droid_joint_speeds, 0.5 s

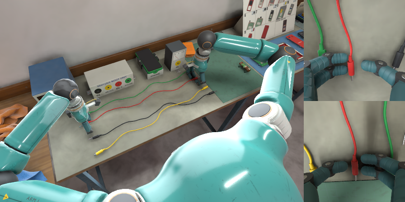R joints 74 87 -36 118 93 -95 57, 449 -311 859, 1 1 -100, 99 -10 1, 21, tips 0 -20 129, 12 18 130, -12 18 131. L joints 93 73 -52 111 92 -97 55, 487 227 859, 0 -2 -100, -100 9 0, 21, tips 0 20 129, 12 -18 130, -12 -18 130. Torso joints 366. Base. Camera 48 191 1531, 49 -31 -82, -53 -85 0

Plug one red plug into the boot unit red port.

[0.01, -0.01, 0.00, 0.00, 0.00, -0.01, 0.00, 0.96, 0.000, 0.009, -0.002, 0.000, -0.013, 0.000, 0.000, -0.012, -0.002, 0.01, 0.00, 0.00, 0.00, 0.00, 0.00, 0.01, 0.95, 0.000, -0.006, 0.002, 0.000, 0.012, 0.000, 0.000, 0.008, 0.002, 0.000, 0.000, 0.000, 0.000]
